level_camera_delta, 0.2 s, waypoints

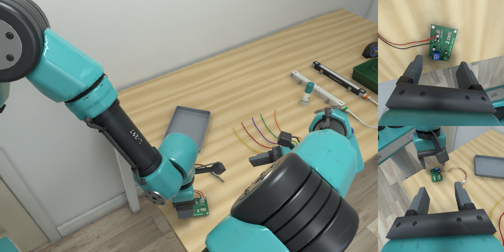R 171 613 429, -88 47 8, 1 -16 99, 56. L -10 708 412, 8 100 1, 12 0 -99, 74. Camera 770, 0 72 69, 100 -1 0

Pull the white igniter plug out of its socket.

R500500500500500500500 L500526503500500500500
